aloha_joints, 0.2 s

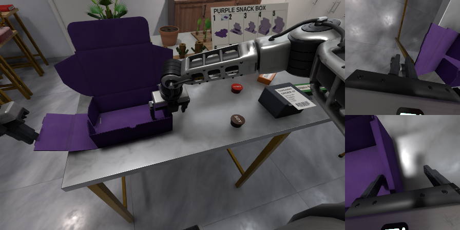R joints 91 31 -110 93 -107 64 -112, 514 -125 17, 28 0 -96, 2 -100 1, 110. L joints 98 53 -117 78 -66 66 -163, 502 315 42, 0 -25 -97, 1 -97 25, 15. Torso joints 364. Base. Camera 115 -23 437, 66 -20 -73, -28 -96 0
[1.709, 0.924, -2.047, 1.353, -1.149, 1.155, -2.841, 0.14, 1.580, 0.533, -1.916, 1.632, -1.865, 1.116, -1.950, 1.00, 0.364, 0.000, 0.000, 0.000]

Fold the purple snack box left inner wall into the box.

[1.682, 0.904, -2.033, 1.362, -1.138, 1.125, -2.822, 0.23, 1.565, 0.519, -1.931, 1.618, -1.885, 1.112, -1.940, 1.00, 0.365, 0.000, 0.000, 0.000]
